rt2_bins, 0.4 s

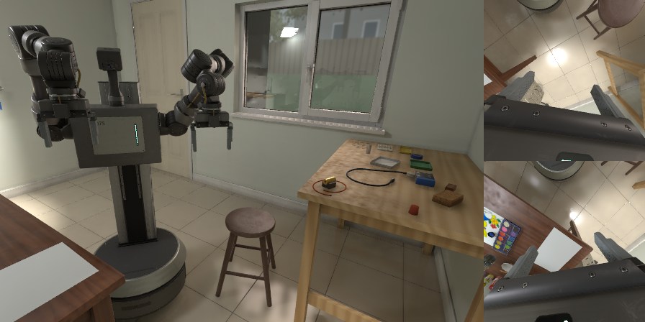R 523 -62 263, 0 0 -100, 0 100 0, 110. L 516 353 222, 0 0 -100, 0 100 0, 110. Base. Camera 1354 192 459, -90 29 -32, 30 95 3

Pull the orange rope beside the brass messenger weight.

0 128 128 128 128 128 128 0 128 128 128 128 128 128 0 228 137 167
